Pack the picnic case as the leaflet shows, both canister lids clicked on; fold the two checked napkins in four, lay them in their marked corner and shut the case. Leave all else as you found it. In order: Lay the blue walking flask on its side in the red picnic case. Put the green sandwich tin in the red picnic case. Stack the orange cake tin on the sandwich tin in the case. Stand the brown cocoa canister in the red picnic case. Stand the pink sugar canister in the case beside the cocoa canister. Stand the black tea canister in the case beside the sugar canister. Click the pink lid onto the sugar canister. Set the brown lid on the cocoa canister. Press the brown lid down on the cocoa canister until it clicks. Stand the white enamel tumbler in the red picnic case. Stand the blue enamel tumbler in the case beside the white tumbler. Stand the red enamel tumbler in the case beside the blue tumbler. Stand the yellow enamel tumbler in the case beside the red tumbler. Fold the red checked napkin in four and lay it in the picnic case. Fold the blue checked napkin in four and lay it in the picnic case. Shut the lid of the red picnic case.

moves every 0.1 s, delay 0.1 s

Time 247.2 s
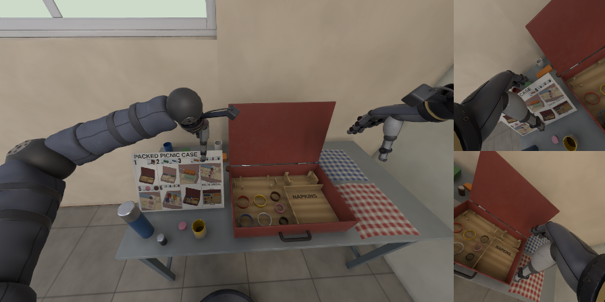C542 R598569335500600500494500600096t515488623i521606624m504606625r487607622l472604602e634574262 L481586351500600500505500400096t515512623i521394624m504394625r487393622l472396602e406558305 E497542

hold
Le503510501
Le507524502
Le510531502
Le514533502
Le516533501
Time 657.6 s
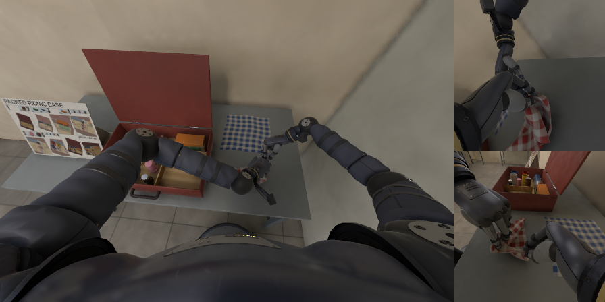C558 R548659336480585451408501540000t512540625i521548625m505550626r490543556l478541551e609601281 L540659318516597519437525427000t516458625i526446626m504451626r490457556l478458551e443590308 E497558

R521520498 L522519498501505499500e511528483
R520518498501500499500 L520517498e510528481
R519516498501500499500 L518516498501502500500e512524482
R518515498501500499500 L517515498501502500500e512521482
R517514498501500499500 L517514498e512520482
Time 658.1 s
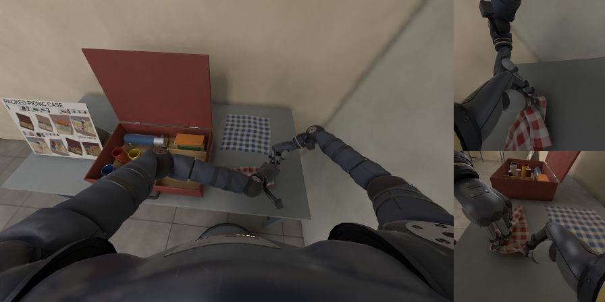C558 R561670335480586453408501540000t512540625i521549625m505550626r490543556l478541551e609602279 L553670317518597519432526432000t516458625i526446626m504451626r490457556l478458551e452604297 E497558

R515512499 L515512498e512518482
R513510499501500500500 L512510498e510516483
R507506499 L507506499e506509489
hold
hold
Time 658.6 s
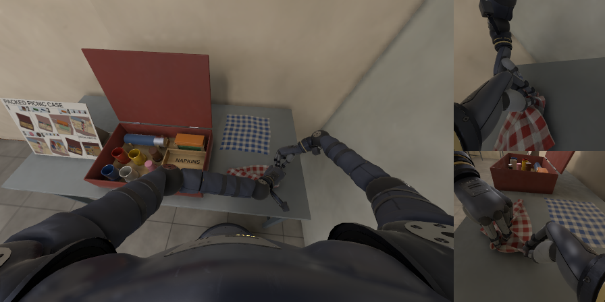C558 R567676334480586454408500540000t512540625i521549625m505550626r490543556l478541551e608603279 L559675316518596519431526432000t516458625i526446626m504451626r490457556l478458551e456611291 E497558

hold
hold
hold
Rt506529487i499490495m499488493r500500501l500500501 Lt501481492i496510496m502508495r500500501l500500501
Rt504509495i502506500m501503498r500499502l500500503 Lt499498497i498498499m502495498r500500503l501501504
Rt502486499i502520501m499519500r500498506l501498507 Lt498517499i499485500m502479500r500501506l501502506
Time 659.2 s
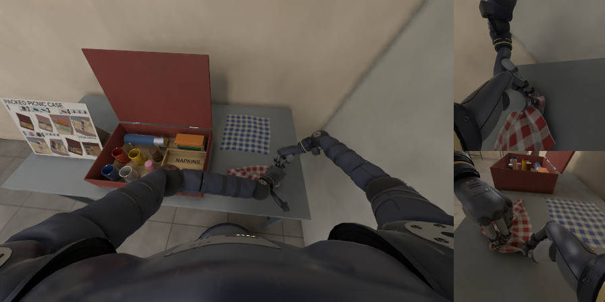C558 R567676334480586454408500540000t515540625i523550625m509552625r490542557l478541552e609603279 L559675316518596519431527432000t518457624i526444626m506449626r490457557l478459552e456611291 E497558

Rt500479500i502523501m498520500r500498508 Lt497523500i499485499m500481499r500502505l501502506
Rt500477501i500520500m498520501r500499507 Lt498524501i498483499m500480501
Rt500488500i499509499m499509500l500499502 Lt500511500i499491499m500491500r500500502l500501503
Rt500497500m500503500r500500502 Lt500503500i499496500r500500502
Rl500500501 Lr500500502
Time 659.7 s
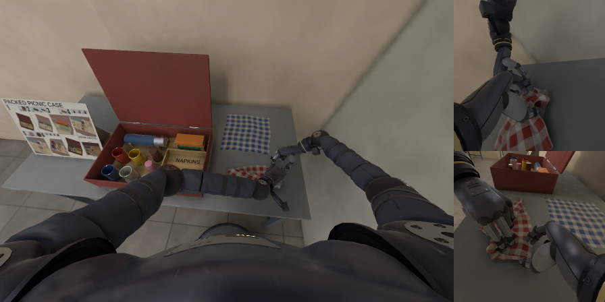C558 R567676334480587454408500540040t515519625i523574625m506574625r490540566l478539559e609603279 L559675316518596519431527432041t515481624i524425625m506426625r490459564l478461559e456611291 E497558

Li500501500r500500502
Lr500500502
Lr500501501
Lr500501501
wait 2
R500495501 L500496499t500501500i500498500m500499500
R501491502 L499492499e496503498
R502488502 L498489500i500499500m500499500e494504498
R502487502 L498488500e494502499
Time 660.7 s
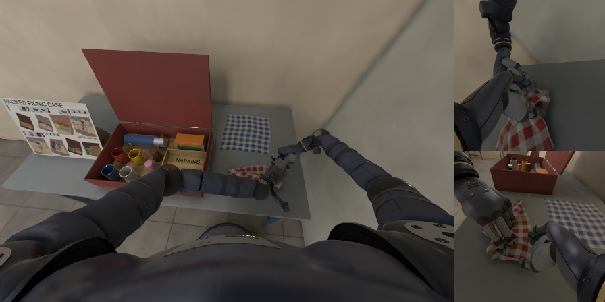C558 R567673335480587454408500540040t515520625i523574625m507574625r490540566l478539559e610602279 L559673316518596519431527432042t515481624i524424625m506425625r490460566l478461560e454611290 E497558

R502486503 L497486501499503501500e492500500
R502485504498500501500 L496486501499506502500e490499502
R503484504497501501500 L494487503499509502500e488496506
R503483505497501502500 L491488505499511503500e486491511
R503482505496501502500 L488488508498513504500e486483518
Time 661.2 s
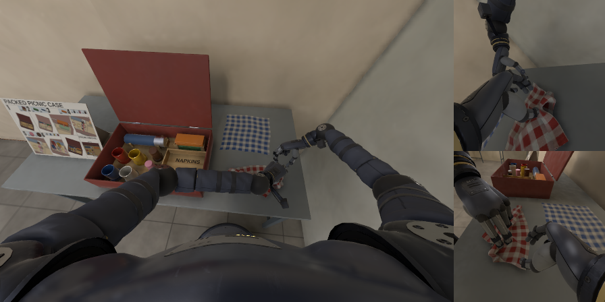C558 R569665337479585452409500541040t515520625i523574625m507574625r490540566l478539559e612599280 L556666317517597516424524439042t515482624i524424625m506424625r490460566l478461560e449609293 E497558

R503481505496501502500 L487489509498514504500e486475523
R503480505496501502500 L485492510498514504500
R503480505496501502500 L483494511498514504500
R503480505496501502500 L483496512498515504500
R502480505495501502500 L482498513498515505500
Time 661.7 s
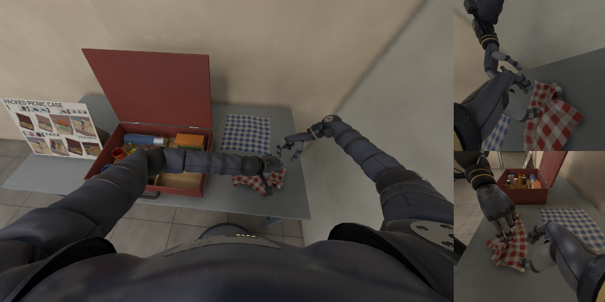C558 R570654339475580446409500542040t515520625i523574625m507574625r490540566l478539559e612596283 L548661322513599509409516461042t515482624i524424625m506424625r490460566l478461560e442594305 E497558

R501480505496501502500 L484499512498514505500
R501481504496501502500 L485501512498514504500
R500481503496501502500 L486502511498513504500e510462514
R500482502496501502500 L487502512498511504500e508475508
R499483501497501502500 L489503511498511504500e502496501
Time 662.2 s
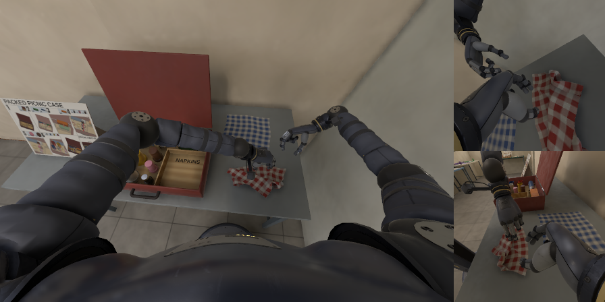C558 R570644341471575441410500544040t515520625i523574625m507574625r490540566l478539559e612593285 L540662328507600504401507485042t515482624i524424625m506424625r490460566l478461560e445575314 E497558

R499484501497501501500 L489504510498511503500e495514496
R498485501497501501500 L490504507498511503500e494519494
R498487501497501502500 L491504507499510503500
R499488501497500502500 L492504506499509502500
R499490501498500501500 L494504505499507502500
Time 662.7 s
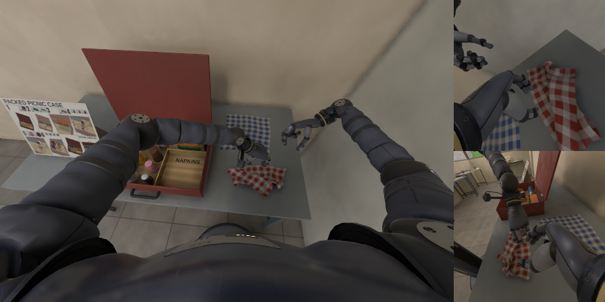C558 R570636342468571437411500546040t515520625i523574625m507574625r490540566l478539559e613591286 L534664333501600500400501504042t515482624i524424625m506424625r490460566l478461560e443582311 E497558

R499494500 L496502503500505501500
hold
hold
L500500500
R500500500
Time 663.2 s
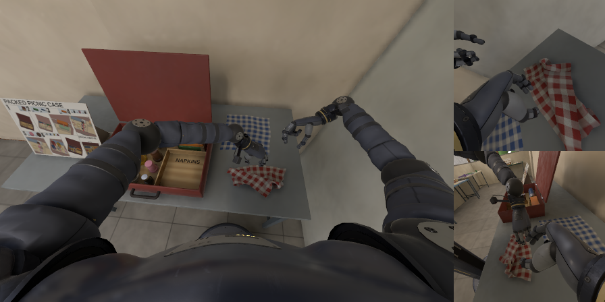C558 R570633342467570436411500546040t515520625i523574625m507574625r490540566l478539559e613591286 L533665334500600500400500510042t515482624i524424625m506424625r490460566l478461560e444583311 E497558

L504502500500499500500
L508504501
L511507501500499500500
L512508502500498499500e512514493
L513510502500498499500e512519490
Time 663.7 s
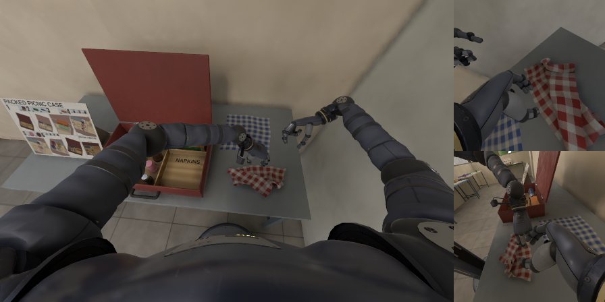C558 R569634342467570436411500546040t515520625i523574625m507574625r490540566l478539559e613591286 L537667335501600500400501508042t515482624i524424625m506424625r490460566l478461560e448587309 E497558

L512512502500498499500e513520489
L511514502500498499500e514519488
L509515502500498499500e514519487
L507516502e513517486
L504515501e512515488
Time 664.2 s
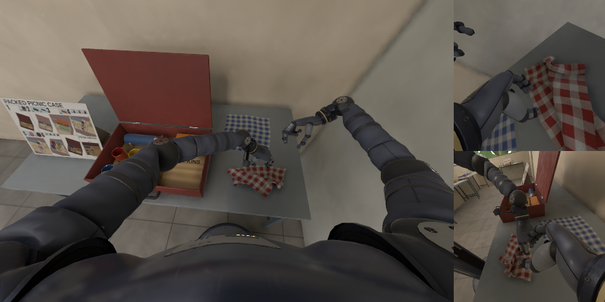C558 R569634342467570436411500546040t515520625i523574625m507574625r490540566l478539559e613591286 L543675336502600499400502505042t515482624i524424625m506424625r490460566l478461560e456597302 E497558

L502513500e509511491
L500511500
L500507500
hold
L499500500
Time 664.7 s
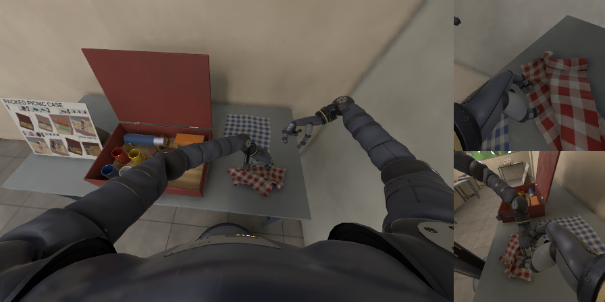C558 R570633342467570436411500546040t515520625i523574625m507574625r490540566l478539559e613591286 L543680336502600499400502505042t515482624i524424625m506424625r490460566l478461560e459600299 E497558

hold
hold
L500501500
L500503500
L500503500
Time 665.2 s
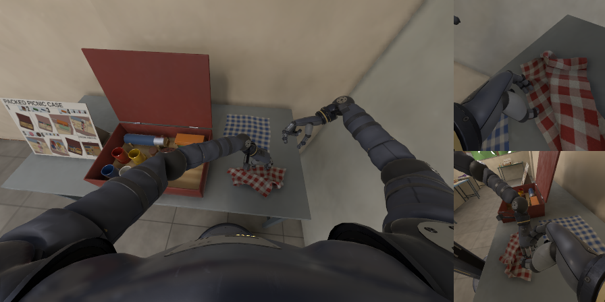C558 R570633342467570436411500546040t515520625i523574625m507574625r490540566l478539559e613591286 L543680336502600499400502505043t515482624i524424625m506424625r490460566l478461560e459600299 E497558

L500504499
hold
L499503500
R500500501
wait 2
Lt500496500i500503500m500503500
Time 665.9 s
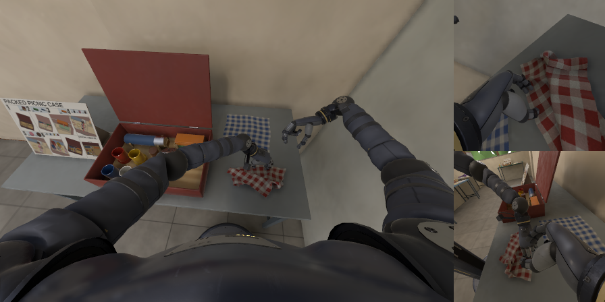C558 R570633342467570436411500546040t515520625i523574625m507574625r490540566l478539559e613591287 L543680337502600500400502505043t515483624i524424625m506424625r490460566l478461560e460600299 E497558

Lt500495500i500505500m500505500
Lt500495500m500505500
Lt500495500i500504500m500505500
Lt500495500i500504500m500505500
Li500504500m500505500
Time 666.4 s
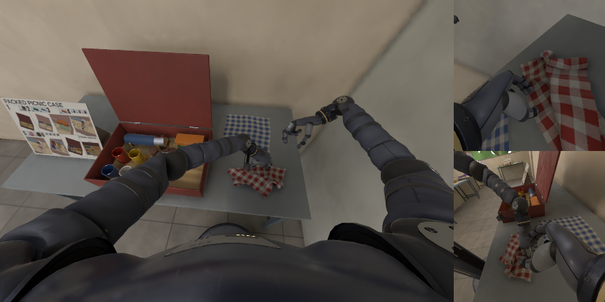C558 R570633342467570436411500546040t515520625i523574625m507574625r490540566l478539559e613591287 L543680337502600500400502505033t515479624i524431625m506432625r490460566l478461560e460600299 E497558

Lt500495500i500504500m500505500
Lt500495500i500504500m500505500
Lt500494500i500504500m500505500
Lt501494500i500505500m500505500
Lt501494500i500505500m500505500
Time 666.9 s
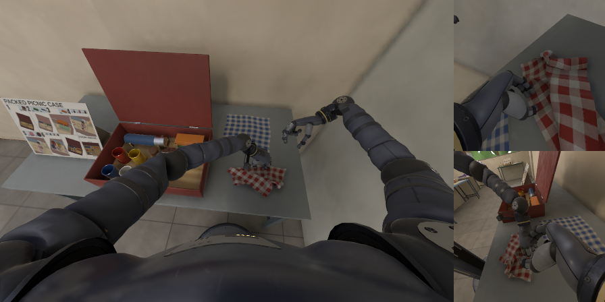C558 R570633342467570436411500546040t515520625i523574625m507574625r490540566l478539559e613591287 L543680337502600500400502505021t514475625i524437625m506440625r490460566l478461560e460600299 E497558

L500502499t501493500i500505500m500505500
Lt500493500i500505500m500505500
Lt500493500i500505500m500505500
Lt500493500i500505500m500506500
L500503499t500493499i500505500m500506500
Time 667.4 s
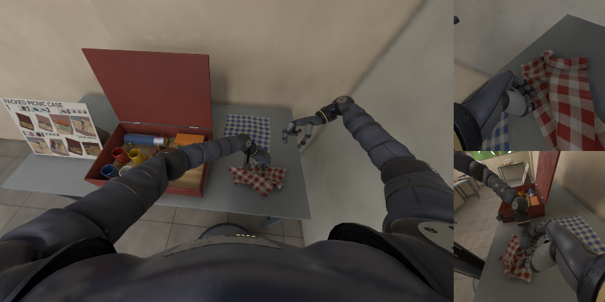C558 R570633342467570436411500546040t515520625i523574625m507574625r490540566l478539559e613591287 L543680337502600500400502505005t514466625i524445626m506448626r490460566l478461560e460600299 E497558

Lt501492500i500506500m500506500
Lt501493499i500506499
Lt501493500i500505499
Lt501492499
Lt500492499
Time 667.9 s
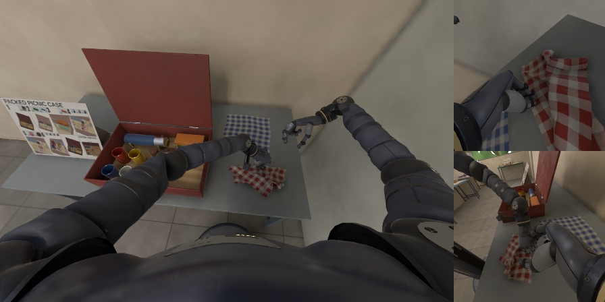C558 R570633342467570436411500546040t515520625i523574625m507574625r490540566l478539559e613591287 L543680337502600500400502505000t515461626i524452625m507452626r490460566l478461560e460600299 E497558

Lt501490497i498503499m499504498
Lt502477490i496509496m498510494r500500498l500499498
Lt504465483i494515493m497516490r500500497l501500497
Lt505463480i494517492m497517489r500500497l501499497
Lr500500497l501499497
Lm497515490r500500497
